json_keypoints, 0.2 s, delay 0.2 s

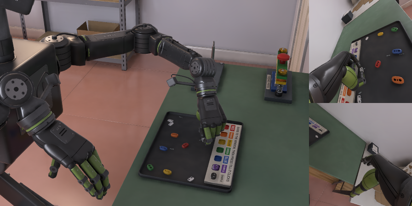R 384 -273 211, 0 0 -100, 100 0 0, 96, tips 15 -12 123, 21 106 124, 4 106 125, -13 107 122, -28 104 102. L 545 198 20, 2 -2 -100, -50 86 -3, 6, tips 18 -32 107, 18 -60 108, 7 -45 63, -10 -42 57, -22 -41 51. Base. Camera 745 -843 789, -28 81 -52, 94 33 0
{"right": {"points": [383.2, -273.1, 331.2, 325.6, -273.5, 211.0, 441.6, -273.4, 211.4], "thumb": [14.9, -12.0, 123.1], "index": [21.1, 105.6, 124.2], "middle": [4.0, 106.3, 125.3], "ring": [-12.5, 106.7, 121.6], "little": [-28.1, 104.4, 102.2]}, "left": {"points": [542.4, 200.5, 140.2, 538.5, 209.4, 19.9, 551.3, 187.3, 20.6], "thumb": [17.8, -31.9, 106.8], "index": [18.2, -60.1, 108.5], "middle": [6.5, -44.9, 63.2], "ring": [-10.2, -41.7, 56.8], "little": [-21.6, -41.4, 51.3]}, "base": [0.0, 0.0, 0.000]}

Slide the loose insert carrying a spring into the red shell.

{"right": {"points": [382.9, -273.0, 331.4, 325.5, -273.4, 211.2, 441.5, -273.2, 211.7]}, "left": {"points": [521.8, 195.4, 147.9, 516.2, 199.1, 27.7, 533.6, 189.2, 28.2], "thumb": [18.4, -37.3, 104.6], "index": [19.1, -54.9, 106.1], "middle": [6.5, -44.9, 63.3], "ring": [-10.5, -41.7, 56.8], "little": [-21.2, -41.4, 51.1]}, "base": [-0.1, -0.1, 0.000]}
